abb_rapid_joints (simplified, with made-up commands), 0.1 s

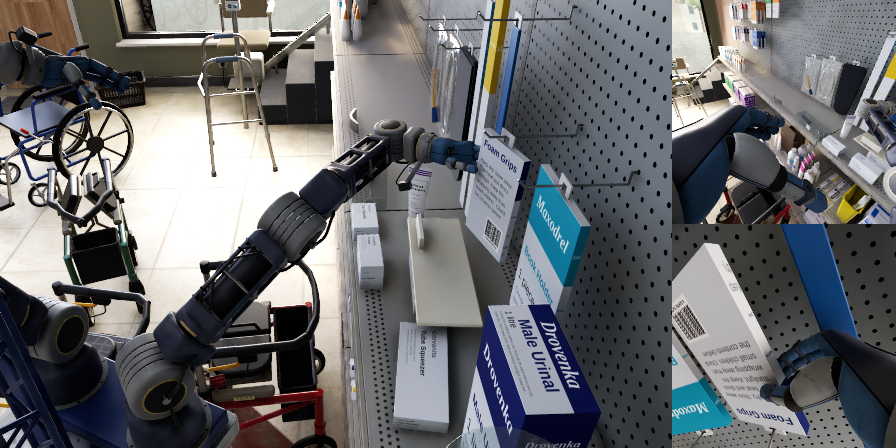R joints 33 52 36 41 59 -87 164, 718 -561 286, -68 -70 20, 69 -71 -15, 17, tips 12 23 105, 17 53 105, 3 53 105, -11 49 103. L joints 7 -32 -7 93 38 73 23, 435 62 443, 21 -77 -61, -97 -25 -2, 81, tips 13 10 103, 18 -89 104, 3 -89 105, -11 -90 102. Torso joints 731. Camera -261 -724 837, 73 36 -58, 43 -90 -1
T_ROB_R: MoveAbsJ [32.8,51.7,35.6,41.4,58.8,-87.4,163.7], v10, fine, tool0;
T_ROB_R: g_MoveTo 17.4;
T_ROB_R: Set_thumb [12.1,22.8,104.6];
T_ROB_R: Set_index [16.6,52.9,105.3];
T_ROB_R: Set_middle [3.0,52.8,105.4];
T_ROB_R: Set_ring [-10.8,49.3,102.9];
T_ROB_L: MoveAbsJ [7.3,-32.3,-6.5,92.6,38.2,72.8,22.8], v10, fine, tool0;
T_ROB_L: g_MoveTo 80.6;
T_ROB_L: Set_thumb [12.6,10.3,103.3];
T_ROB_L: Set_index [17.8,-89.0,104.3];
T_ROB_L: Set_middle [3.3,-89.5,105.3];
T_ROB_L: Set_ring [-10.6,-90.1,102.1];
Set_torso [731.3];

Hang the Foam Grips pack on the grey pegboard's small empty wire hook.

T_ROB_R: MoveAbsJ [32.2,52.1,35.5,40.5,58.7,-87.6,163.3], v40, fine, tool0;
T_ROB_R: g_MoveTo 28.0;
T_ROB_R: Set_thumb [12.2,19.1,104.6];
T_ROB_R: Set_index [17.1,59.6,105.3];
T_ROB_R: Set_middle [3.0,59.5,105.4];
T_ROB_R: Set_ring [-9.8,58.8,102.0];
